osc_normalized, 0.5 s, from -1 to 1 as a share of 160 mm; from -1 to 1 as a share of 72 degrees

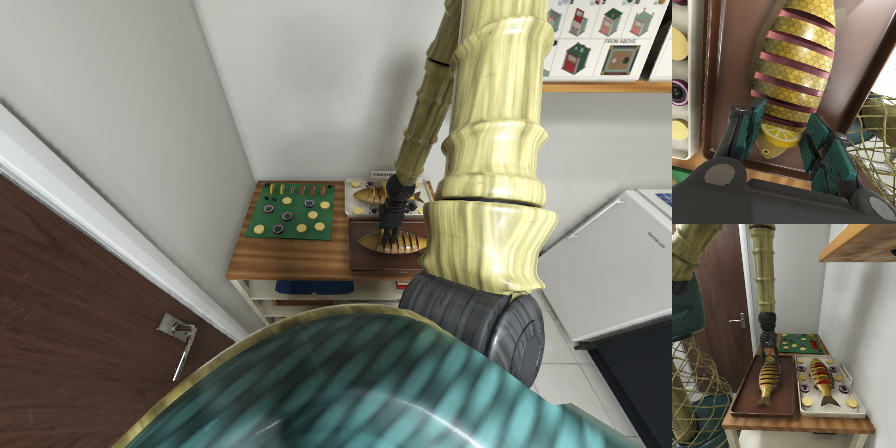R 388 -543 90, 0 0 -100, -75 66 0, 55. Base. Head -40 51. Camera 108 -52 789, 49 -41 -77, -65 -76 0

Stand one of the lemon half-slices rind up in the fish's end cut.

[-0.006, 0.002, -0.015, 0.000, 0.000, 0.000, 0.02, 0.000, 0.000, 0.000, 0.000, 0.000]
